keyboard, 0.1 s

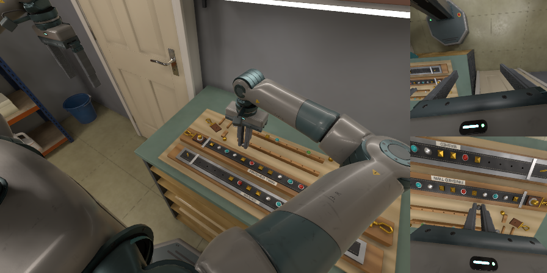R 97 580 475, 1 100 1, -82 0 58, 13. L -442 332 593, 0 100 0, -86 0 51, 128. Base. Camera 666, -6 74 67, 100 8 0

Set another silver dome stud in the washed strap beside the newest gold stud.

R> a13 s15 x13
